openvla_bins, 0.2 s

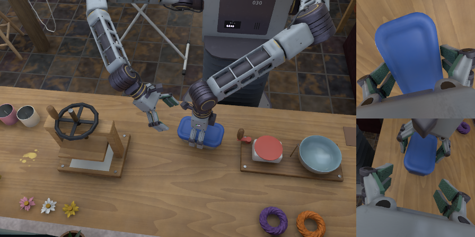R -34 -7 1151, 66 57 49, -33 81 -49, 104. L 85 53 1164, 3 53 85, 31 -81 50, 110. Camera 1913, -3 -53 -84

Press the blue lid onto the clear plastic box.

128 128 128 128 128 128 236 128 128 128 128 128 128 254
